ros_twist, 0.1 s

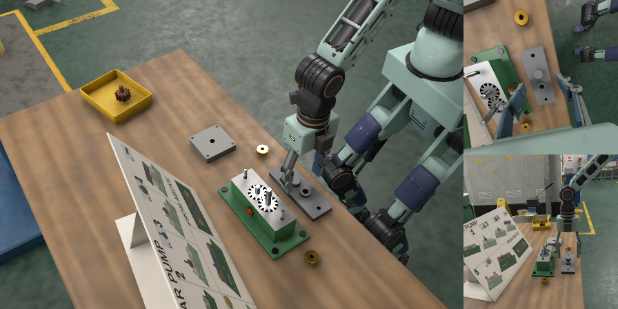R 511 123 59, 0 0 -100, -99 -12 0, 76. Camera 926 619 840, -29 -60 -75, -89 45 -1

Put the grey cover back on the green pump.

twist: {linear: {x: 0.009, y: 0.005, z: -0.091}, angular: {x: 0.00, y: 0.00, z: 0.00}}
gripper: {position: 0.070}
